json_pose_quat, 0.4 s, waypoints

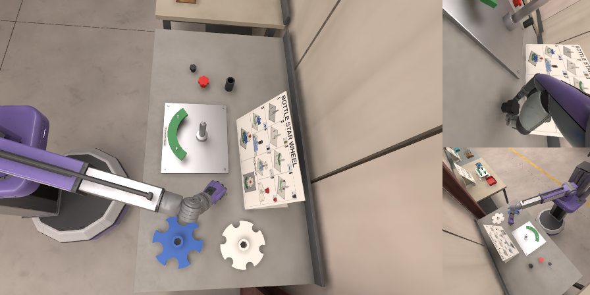R 821 -178 37, 37 -21 -91, 49 87 0, 9, tips 15 25 122, 16 66 123, 7 32 76, -8 29 69, -16 30 60. Base. Camera 702 -308 1054, 14 31 -94, 99 -9 12
{"arm": {"position": [0.821, -0.178, 0.037], "rotation": [0.210, 0.244, 0.945, -0.056], "gripper": 0.009, "thumb": [0.015, 0.025, 0.122], "index": [0.016, 0.066, 0.123], "middle": [0.007, 0.032, 0.076], "ring": [-0.008, 0.029, 0.069], "little": [-0.016, 0.030, 0.060]}, "base": [0.000, 0.000, 0.000]}

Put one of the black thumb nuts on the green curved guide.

{"arm": {"position": [0.787, -0.135, 0.080], "rotation": [0.215, 0.169, 0.961, -0.038], "gripper": 0.000, "thumb": [0.016, 0.038, 0.118], "index": [0.017, 0.054, 0.120], "middle": [0.007, 0.032, 0.071], "ring": [-0.008, 0.029, 0.064], "little": [-0.016, 0.031, 0.058]}}
